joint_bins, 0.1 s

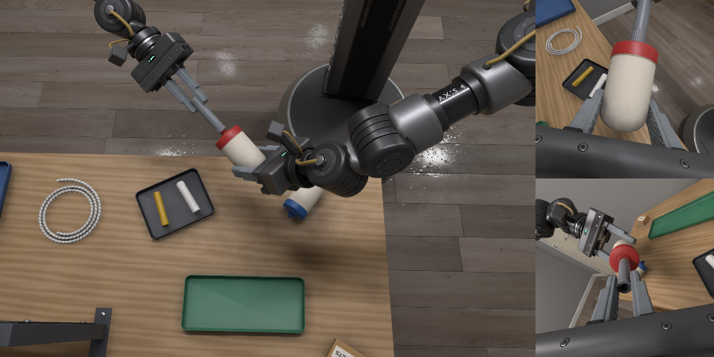R joints -8 92 -23 117 3 24 103, 465 -370 220, 56 77 -31, 56 -62 -55, 17. L joints 90 -16 -113 49 -23 38 -127, 548 -255 173, -20 -72 -66, -83 48 -28, 54. Torso joints 752. Camera 828 -168 903, -33 -6 -94, -18 98 0

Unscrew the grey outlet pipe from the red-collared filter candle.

127 129 127 128 130 128 86 0 128 128 128 128 128 128 128 103 128
